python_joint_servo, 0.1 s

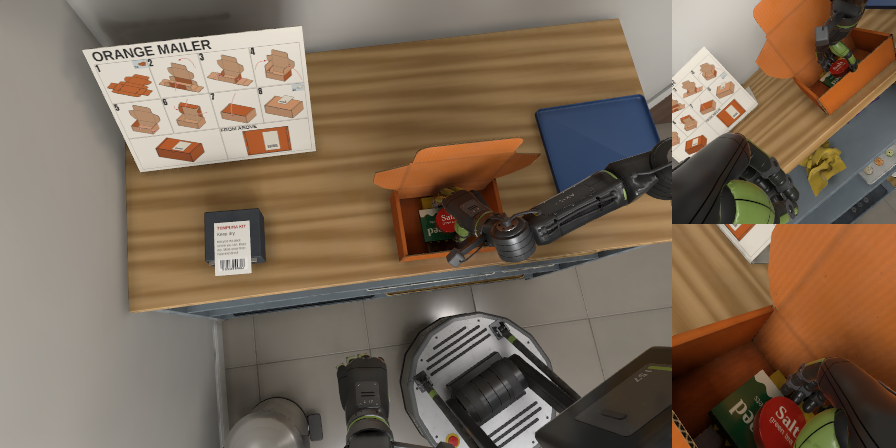R joints 83 18 -100 102 44 -81 97, 497 -6 43, 0 1 -100, 100 -9 -1, 71, tips 15 4 124, 21 92 125, 4 88 125, -13 86 122, -27 86 110. L joints 39 113 -36 134 108 -44 -3, 329 329 201, 0 0 -100, -86 51 -1, 0, tips 15 -43 124, 21 -53 125, 4 -50 125, -13 -51 121, -28 -53 110. Torso joints 438. Base. Camera 421 349 1026, 20 -14 -97, -53 -85 1
right.servo_j([1.449, 0.318, -1.742, 1.774, 0.762, -1.417, 1.686])
right.gripper.move(0.071)
right.move_thumb(0.015, 0.004, 0.124)
right.move_index(0.021, 0.092, 0.125)
right.move_middle(0.004, 0.088, 0.125)
right.move_ring(-0.013, 0.086, 0.122)
right.move_little(-0.027, 0.086, 0.110)
left.servo_j([0.687, 1.979, -0.634, 2.340, 1.892, -0.771, -0.053])
left.gripper.move(0.000)
left.move_thumb(0.015, -0.043, 0.124)
left.move_index(0.021, -0.053, 0.125)
left.move_middle(0.004, -0.050, 0.125)
left.move_ring(-0.013, -0.051, 0.121)
left.move_little(-0.028, -0.053, 0.110)
torso.move(0.438)
base.move(0.000, 0.000, 0.000)

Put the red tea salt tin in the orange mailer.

right.servo_j([1.486, 0.328, -1.706, 1.801, 0.807, -1.455, 1.667])
right.gripper.move(0.060)
right.move_thumb(0.015, 0.013, 0.124)
right.move_index(0.021, 0.088, 0.125)
right.move_ring(-0.013, 0.089, 0.122)
right.move_little(-0.027, 0.091, 0.109)
left.move_thumb(0.016, -0.047, 0.123)
left.move_index(0.021, -0.051, 0.125)
left.move_middle(0.004, -0.049, 0.125)
left.move_ring(-0.013, -0.051, 0.122)
